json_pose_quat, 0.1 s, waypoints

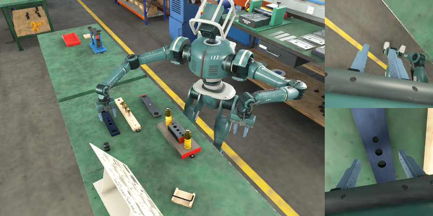R 571 -437 48, 0 0 -100, -87 50 0, 78. L 400 349 150, 0 0 -100, 3 -100 0, 40. Base. Camera 1413 579 1067, -65 -46 -61, -55 83 -4
{"right": {"position": [0.571, -0.437, 0.048], "rotation": [0.000, -0.499, 0.866, 0.000], "gripper": 0.078}, "left": {"position": [0.400, 0.349, 0.150], "rotation": [0.002, 1.000, 0.014, -0.001], "gripper": 0.040}, "base": [0.000, 0.000, 0.000]}

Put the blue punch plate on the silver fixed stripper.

{"right": {"position": [0.571, -0.437, 0.033], "rotation": [0.002, -0.502, 0.865, 0.003]}, "left": {"position": [0.400, 0.348, 0.150], "rotation": [0.000, 1.000, 0.007, 0.002]}, "base": [0.000, 0.000, -0.001]}
